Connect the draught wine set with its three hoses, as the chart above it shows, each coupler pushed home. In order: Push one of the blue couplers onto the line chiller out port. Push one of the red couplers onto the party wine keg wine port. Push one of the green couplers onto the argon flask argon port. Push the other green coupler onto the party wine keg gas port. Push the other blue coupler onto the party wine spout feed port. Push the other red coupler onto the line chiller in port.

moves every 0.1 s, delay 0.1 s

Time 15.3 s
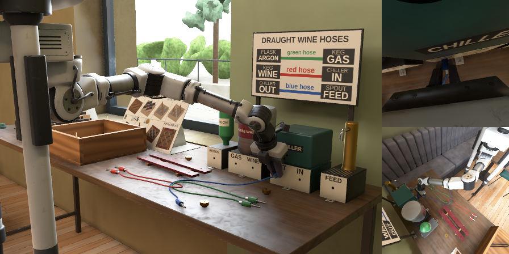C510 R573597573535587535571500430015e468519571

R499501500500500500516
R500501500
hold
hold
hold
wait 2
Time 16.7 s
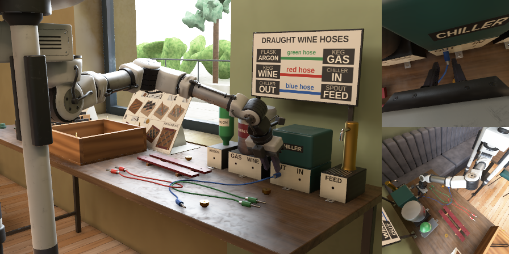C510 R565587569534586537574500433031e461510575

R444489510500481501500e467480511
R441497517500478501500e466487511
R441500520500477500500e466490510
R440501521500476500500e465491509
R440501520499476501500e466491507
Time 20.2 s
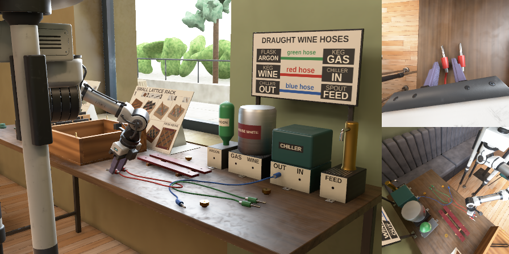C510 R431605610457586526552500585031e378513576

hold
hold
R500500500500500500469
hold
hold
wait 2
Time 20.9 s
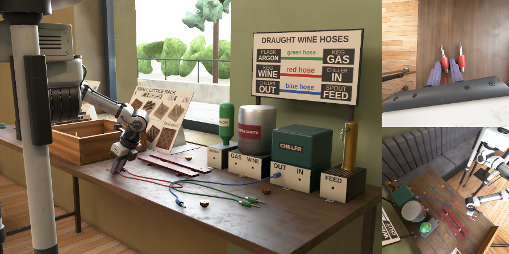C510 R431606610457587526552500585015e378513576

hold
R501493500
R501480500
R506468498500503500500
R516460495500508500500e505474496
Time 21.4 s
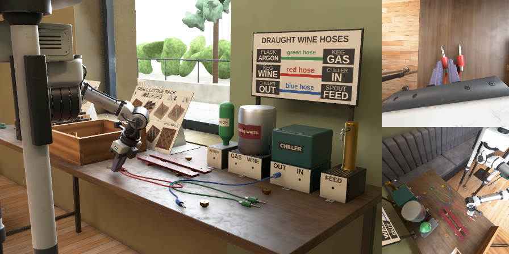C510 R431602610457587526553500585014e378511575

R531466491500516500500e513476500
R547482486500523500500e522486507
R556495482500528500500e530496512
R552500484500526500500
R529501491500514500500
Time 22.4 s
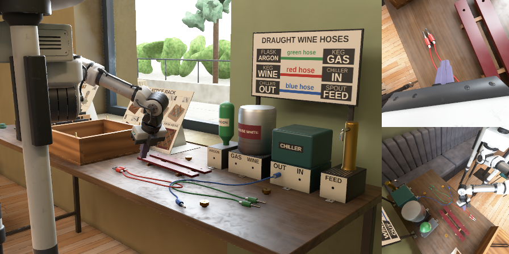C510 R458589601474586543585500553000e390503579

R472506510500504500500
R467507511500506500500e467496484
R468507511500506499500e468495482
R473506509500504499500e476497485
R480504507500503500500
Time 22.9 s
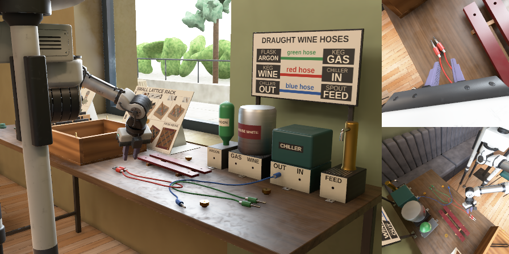C510 R444592606478586545589500545027e376501572

R487503504500503500500
R492502502
R496501501
hold
hold
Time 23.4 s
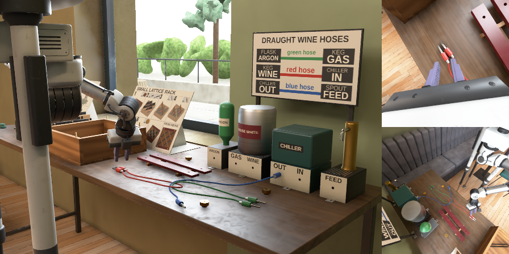C510 R437594608480586546591500541027e370501568

hold
R498508499
R497516498
R498520499
R499521500e504512506
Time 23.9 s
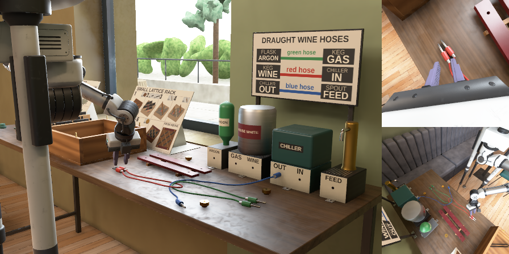C510 R436598608479586546591500542027e370503569

R500518499
R500513499
R500508500
R500503501499499500500
R502501502500493500500
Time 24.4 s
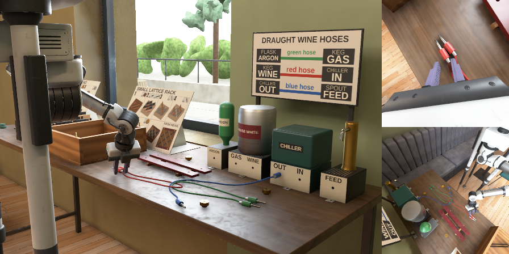C510 R436606608479587545591500542027e371509571

R504500503500486500500
R505500504500481500500e516509511
R504500504500480500500e518508511
R503500503500485501500
R502500502500490500500
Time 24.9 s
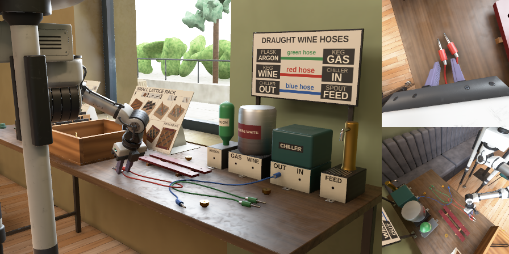C510 R438606610468587538575500566027e377513575

R501500501500495500500
hold
hold
hold
R496500499
R492500499
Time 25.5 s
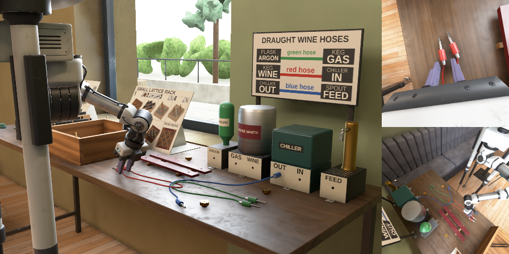C510 R438606610465587535571500570027e379514577

R490501503
R491501506
R493500506
R496500504
R498500503
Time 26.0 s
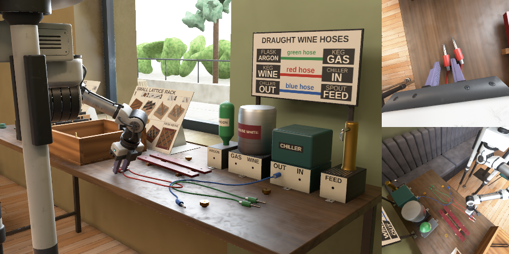C510 R434606612465587535571500570027e376514575

hold
hold
hold
R500500500500500500473
hold
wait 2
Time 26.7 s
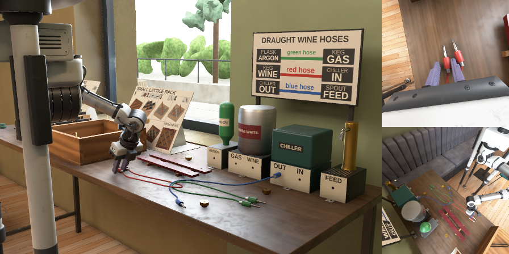C510 R433606612465587536571500570025e375514575

hold
hold
R500493500
R500480500e498485496
R501464499e497475493
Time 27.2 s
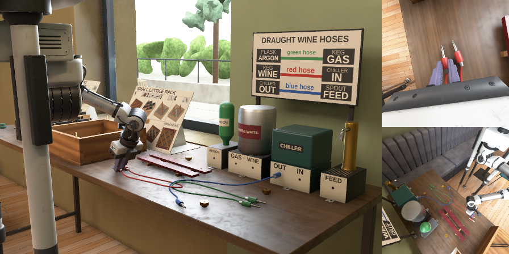C510 R433604612465587536571500570015e375513574

R504451498500502500500e496469490
R513447496500506500500e498467490
R526449491500512500500e500484495
R540460485500518500500e508497503
R551478480500523500500e520498510
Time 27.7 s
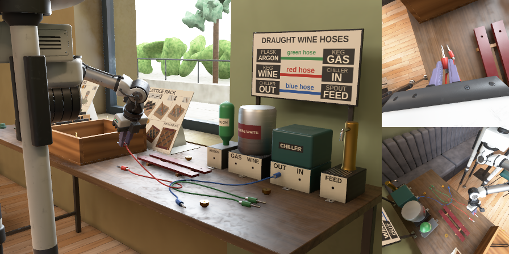C510 R442578609470587540580499560015e374500570

R558492478500526500500e530499515
R561499477500527500500e533502517
R561503477500528500500e535504516
R560503477500528500500e536505514
R560503476500527499500e537504512
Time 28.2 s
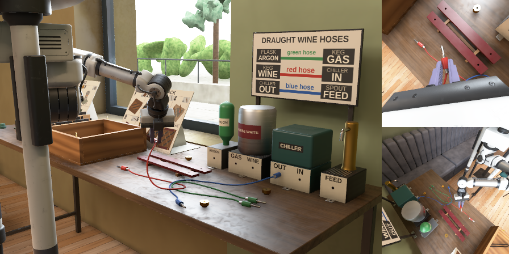C510 R473575597492586550599500515015e389500578

R560502476500527499500e537505511
R560503477500528500500e538506509
R560503477499528500500e538508507
R560503477499527499500e538509505
R560502477500527499500e537509504
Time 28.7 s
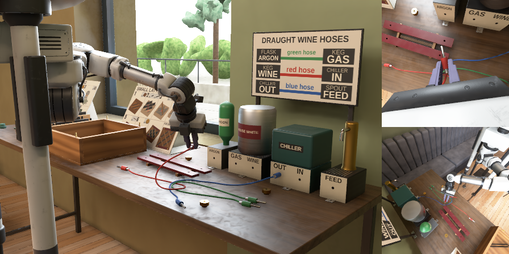C510 R506576584517587547593501464015e410503583

R559508479500526499500e537512503
R557518484500524499500e537518502
R547529494500518499500e533524501
R532539506499509500500e524526501
R521537515
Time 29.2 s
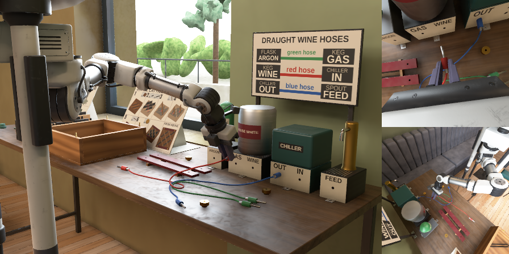C510 R535586576535587536571500430015e431511584

R516527518
R513517516
R509510512
R505505506
R502502503
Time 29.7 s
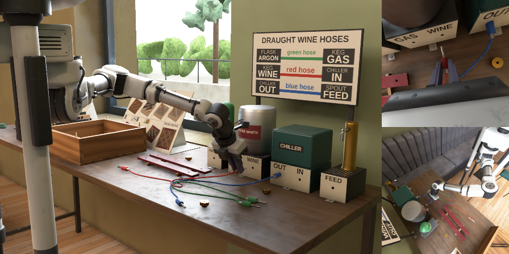C510 R543597584535587535571500429015e438521584

hold
hold
hold
R505500502500501500500
R510500504
R511501505
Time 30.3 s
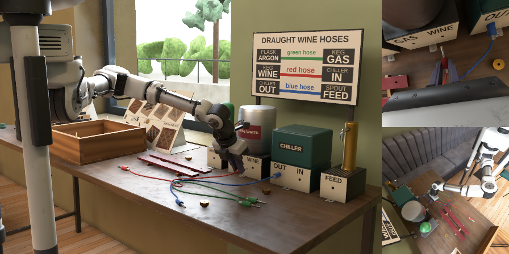C510 R544597584535587535570500429015e438521584

R510501506e508499498
R509500508
R509499510
R510500510
R511501511
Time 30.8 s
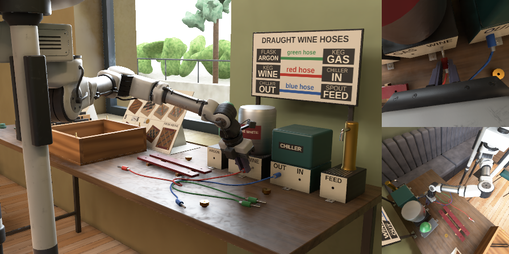C510 R550597589536587534570500429015e443522583

R510501511
R509500510
R507500508
R507500508e507499498
R508500509
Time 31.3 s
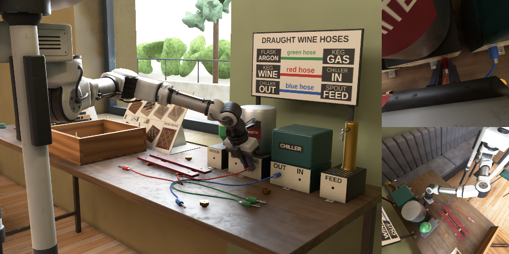C510 R553597592535587534570500429015e446524582

hold
hold
R503500505
R500500502
R499500500
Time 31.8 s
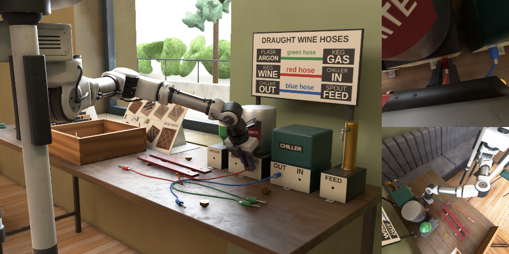C510 R554597592534588534570500429015e447523582

R498500499
hold
hold
R499500500500500501516
R499500501
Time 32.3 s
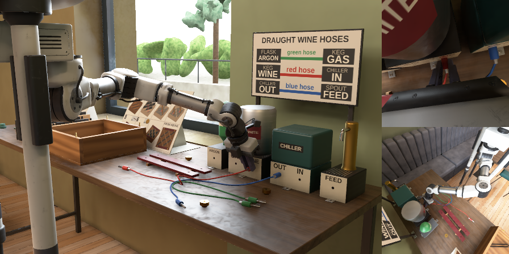C510 R553597592536587534570499429015e446523582

hold
hold
hold
R501500499
hold
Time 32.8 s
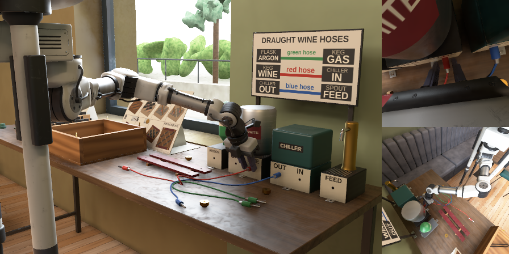C510 R553597593535587534570500429031e446523582

hold
hold
hold
R494490495500501500500
R488480487500502500500e487484503
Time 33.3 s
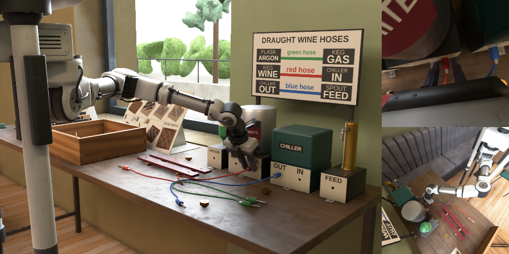C510 R553597592535587534570500429031e446523582

R485471476500507499500e480478504
R484470468500514500500e478477503
R489478464500523500500e478485503
R496490462500530500500e482496503
R501497463499532500500e489500502
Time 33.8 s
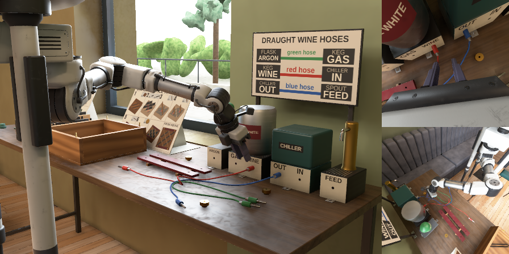C510 R546584577543587525549500413031e436514584

R502500465499533500500
R503501466500533500500
R502501466500532500500
R502502465499532500500e502512501
R502505464499532500500e507513500
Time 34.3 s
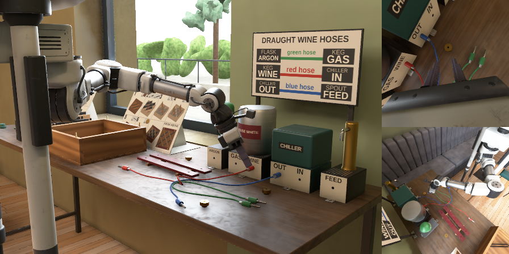C510 R547584558549587496490501400031e433516585

R502511464499530499500e511516499
R501516465499526499500e511521499
R499518472500519500500
R499517480500512500500
R499512488
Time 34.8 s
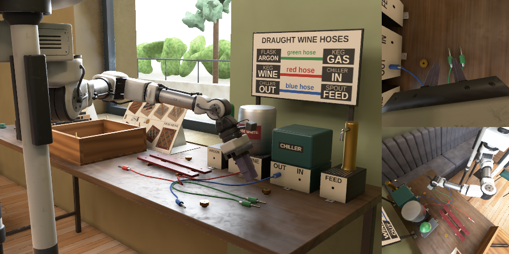C510 R548592540542587473446500416031e438527584

R499505496500501500500
hold
R500500500
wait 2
R501510499
R501521498
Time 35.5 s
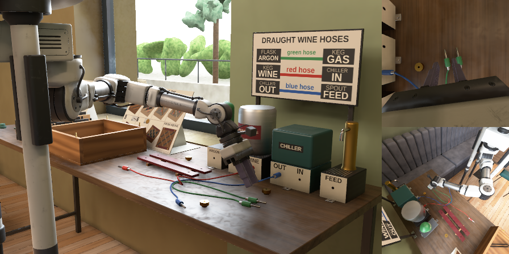C510 R548594539542586472445500416031e439529584

R501525498e503510499
R500522499
R500515499
R500509500
R500505500
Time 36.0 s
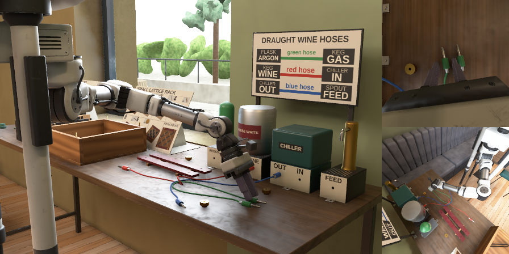C510 R548604538542587472445500416031e440533584

hold
hold
hold
R500500500500500500469
hold
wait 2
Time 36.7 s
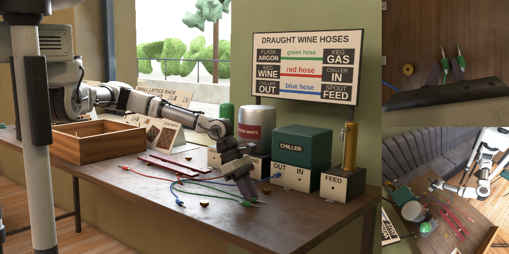C510 R548606538542587472445500416015e440534583

hold
hold
R500493501
R499480501
R496468507500496500500e492478503
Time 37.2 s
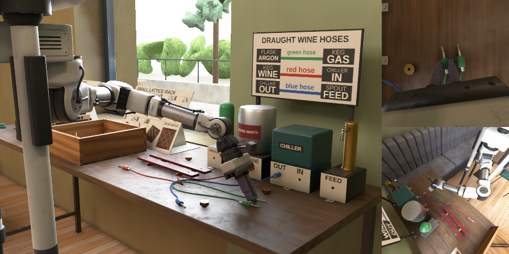C510 R548603538542587472445500416014e440533584

R490460516500491500500
R482466529500484500500
R473482542500477500500e459479505
R469495550500473500500e456483503
R467501552500471500500e456490501
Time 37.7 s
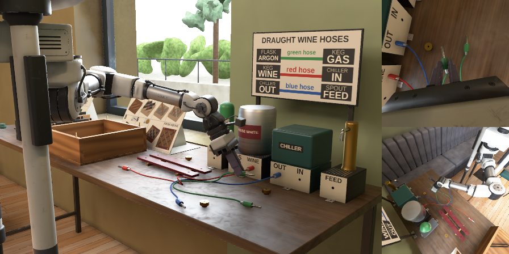C510 R537589556549586488476500403014e422520586

R467502552500471501500e460492499
R467503552500471501500e465492497
R467503552500471500500e467495496
R467502552501471500500e469499496
R467502552500471500500e474498495
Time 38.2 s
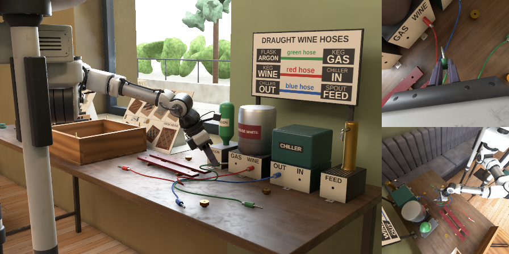C510 R520590581549586512525500403014e406517585

R467503552500470500500
R473506552500473501500
R484509549501478501500e500507501
R495513541501484501500e508508503
R504514530501491500500e512509503
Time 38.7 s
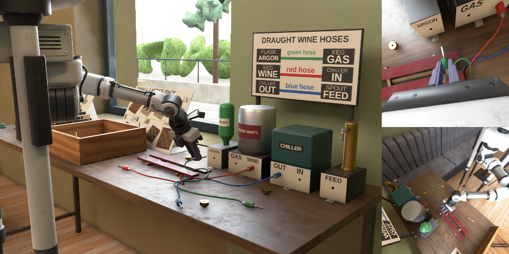C510 R507593609537587533567500426014e397519584

R508513519500496500500e512508503
R508507512
R506503506
R503503502
hold
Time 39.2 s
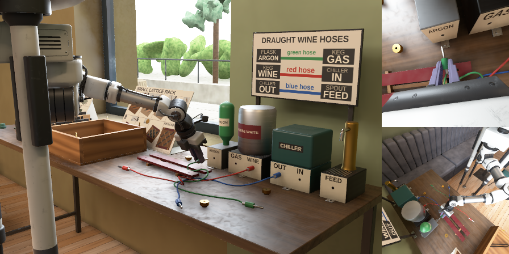C510 R510597617535587535571500430014e403522585

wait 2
R500500500
R501500501
R506500502
R511499503
R511499505500500501500
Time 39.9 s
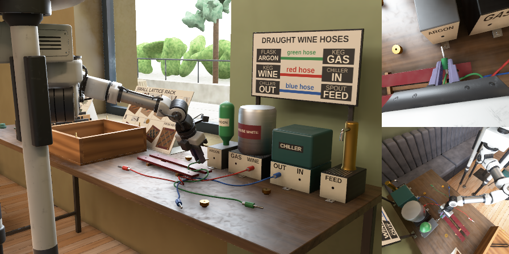C510 R511597617535587535571500429014e404523585

R510500507
R509500508
R509500509
R510500510
R510500511e512500501
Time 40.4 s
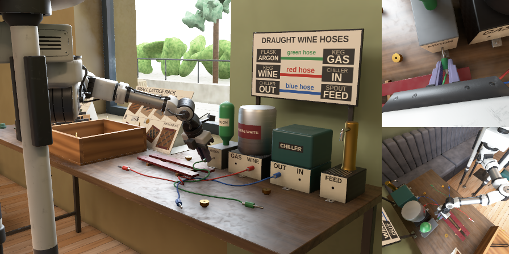C510 R517597621535587535571500429014e410524586

R510500510e510500502
R509500509e510501502
R508500508
R507500508
R507500508
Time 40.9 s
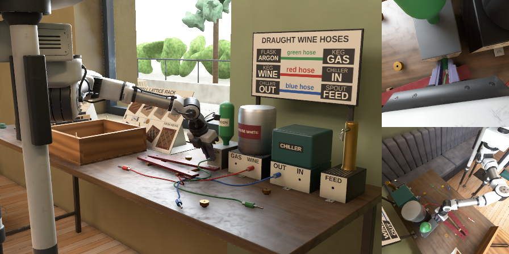C510 R521597625534588534571500430014e415525586

hold
hold
R503500504
R501500501
R499500500
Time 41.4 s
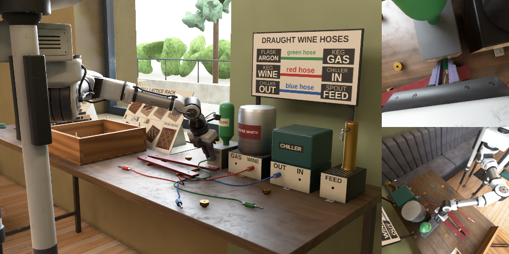C510 R521597625534587535571500429014e415525586

R498500499
hold
hold
R499500499499500500516
R500500500
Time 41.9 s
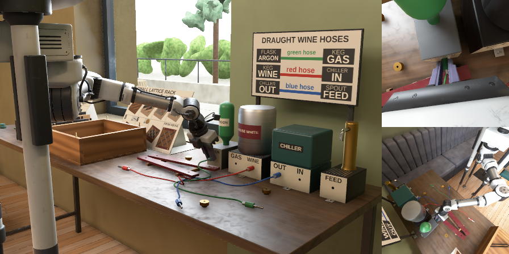C510 R521597625535587535571500429014e414525586

hold
hold
hold
hold
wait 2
R495489493
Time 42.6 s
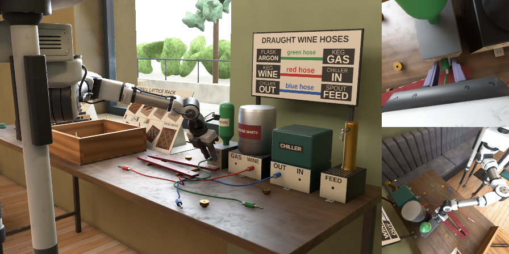C510 R521597625535587535571500429030e414525586

R489478485500501500500e484481498
R487470472501506500500
R491470459500511500500
R502479448500519500500
R514490441500525500500e497492499
